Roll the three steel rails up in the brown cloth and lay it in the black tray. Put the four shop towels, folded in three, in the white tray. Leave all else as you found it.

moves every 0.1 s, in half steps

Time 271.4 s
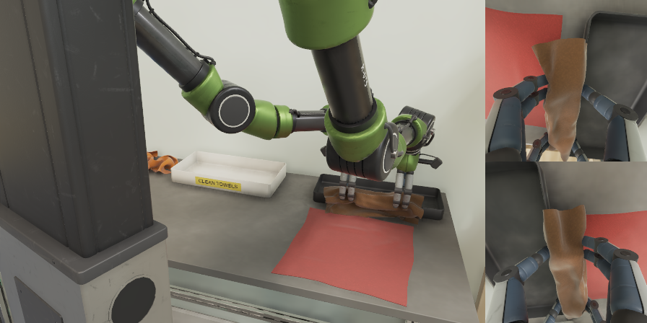C521 R610624498498600496467496406044t500470644i512530646m488532646e553557414 L577624510499600496534505594043t500529644i512469646m488469646e492550463

B508503500
B507503500
B506502500
B505502500
hold
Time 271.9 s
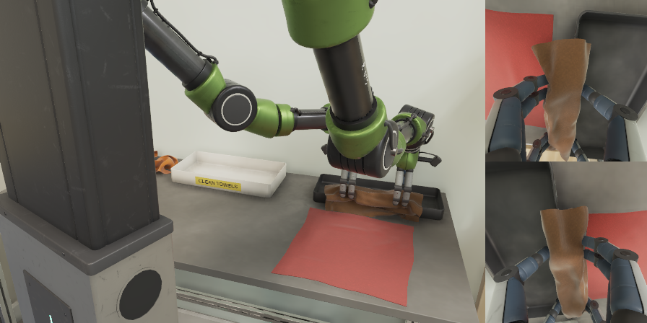C521 R611624502498600496467496406044t500470644i512530646m488532646e554557417 L578624513499600496534505594043t500529644i512469646m488469646e493550466

B502500500
hold
B502501500
B503502500
B505502500
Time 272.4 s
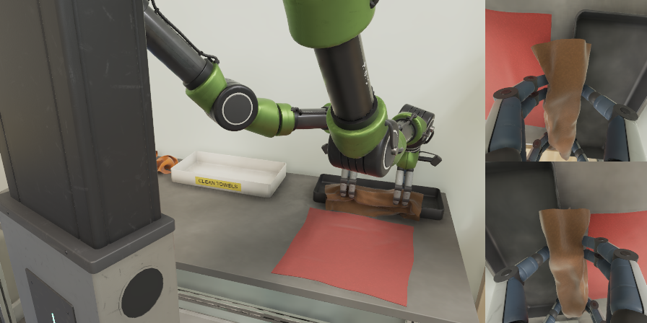C521 R611624502498600496467496406044t500470644i512530646m488532646e554557419 L578624514499600496534505594043t500529644i512469646m488469646e494550467

B506502500
B508502500
B509503500
B509503500
B509504500
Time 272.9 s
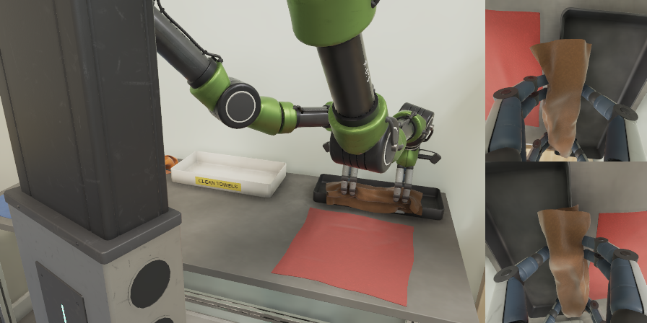C521 R613624507498600496467496406044t500470644i512530646m488532646e556557423 L580624519499600496534505594043t500529644i512469646m488469646e495550471

B510504500
B510504500
B510503500
B509503500
B508503500
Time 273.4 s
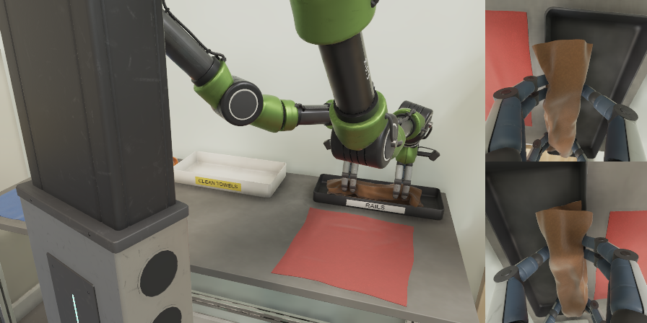C521 R614624512498600496467496406044t500470644i512530646m488532646e557557428 L582624524499600496534505594043t500529644i512469646m488469646e497550476

B507502500
B506502500
B504502500
hold
B501500500
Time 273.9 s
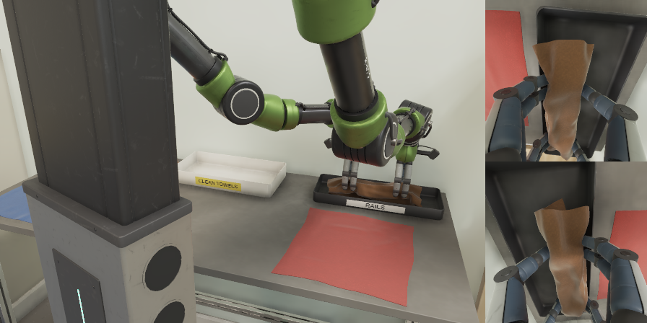C521 R615624514498600496467496406044t500470644i512530646m488532646e558557430 L582624526499600496534505594043t500529644i512469646m488469646e498550479

B502500500
B504501500
B506502500
B508503500
B509503500
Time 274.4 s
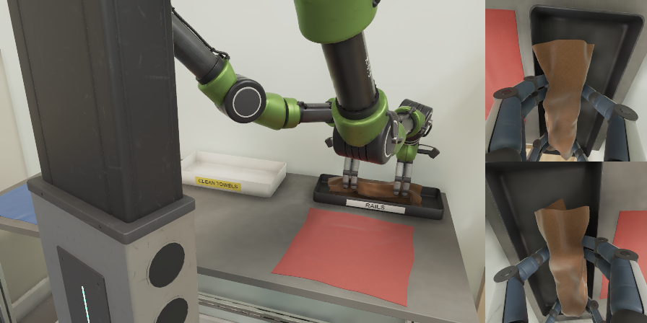C521 R616624517498600496467496406044t500470644i512530646m488532646e559557433 L583624529499600496534505594043t500529644i512469646m488469646e499550481

B509503500
B508503500
B507503500
B505502500
hold
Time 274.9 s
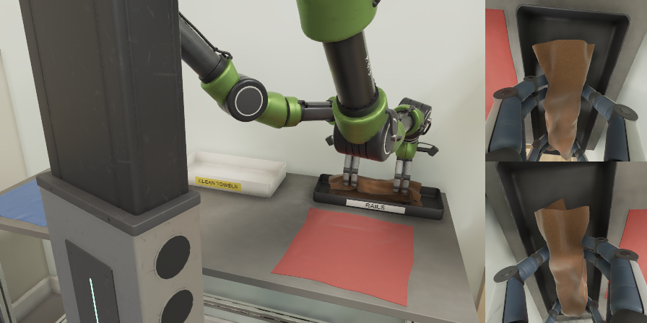C521 R617624521498600496467496406044t500470644i512530646m488532646e560557437 L585624532499600496534505594043t500529644i512469646m488469646e500550485

hold
L497494498
hold
hold
hold
